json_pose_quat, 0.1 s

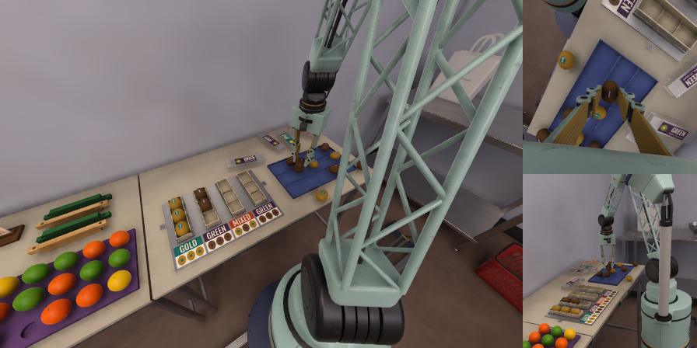R 475 -284 977, 0 -2 -100, 91 41 -1, 41. Base. Head -30 46. Camera 49 170 1493, 60 -35 -72, -50 -87 0
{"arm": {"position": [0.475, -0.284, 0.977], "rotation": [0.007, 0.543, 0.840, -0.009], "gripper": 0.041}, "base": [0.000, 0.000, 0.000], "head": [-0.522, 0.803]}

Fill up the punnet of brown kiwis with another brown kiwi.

{"arm": {"position": [0.472, -0.229, 0.977], "rotation": [0.003, 0.483, 0.875, 0.000], "gripper": 0.039}}
